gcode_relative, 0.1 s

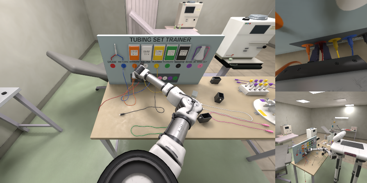R 950 -13 84, 64 1 -77, 2 -100 0, 14. Base. Head 0 45. Camera 252 0 625, 71 0 -71, 0 -100 0

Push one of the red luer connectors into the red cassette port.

G91 G1 X0.0 Y0.0 Z0.0 A0.0 B0.0 C0.0 S26.0
